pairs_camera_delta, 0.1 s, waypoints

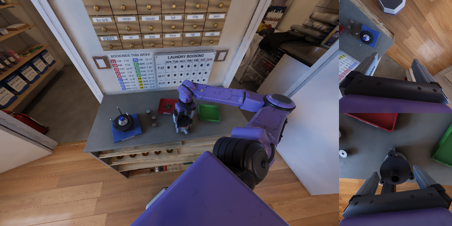R 82 29 675, 0 64 77, 92 -30 25, 94. L -445 -53 233, 0 64 77, -77 49 -41, 94. Base. Head -40 50. Camera 629, 0 -64 -77

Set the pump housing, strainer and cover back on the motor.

R: position x=+0 y=+22 z=+25 rotation rx=+0.1 ry=-0.2 rz=+0.1 | L: position x=+0 y=+0 z=+1 | base forward=+0 left=+0 turn_left=+0.0 | head pan=+0.1 tilt=+0.0
